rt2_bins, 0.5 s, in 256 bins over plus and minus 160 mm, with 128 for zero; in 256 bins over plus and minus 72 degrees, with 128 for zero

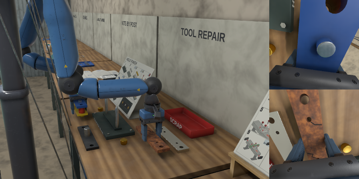R 405 -311 50, -1 0 -100, -100 2 1, 54. L 181 156 29, 0 0 -100, -100 0 0, 58. Base. Camera -29 -1217 569, 35 89 -29, 93 -37 0

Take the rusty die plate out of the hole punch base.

0 128 128 100 128 128 128 136 128 128 128 128 128 128 124 128 128 128
